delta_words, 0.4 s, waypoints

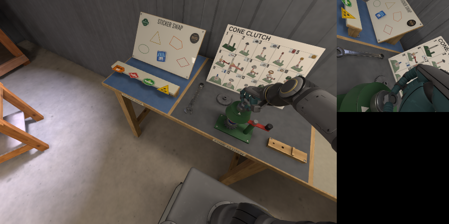R 292 465 343, 0 100 0, -15 0 99, 8, tips 14 24 91, 15 52 92, 5 38 53. Base. Camera 1460, 0 83 55, 100 0 0

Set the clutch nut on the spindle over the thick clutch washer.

R left 1 down 1 near 1 cw 37 close 8t501508497i501492496m500500500 B500500500
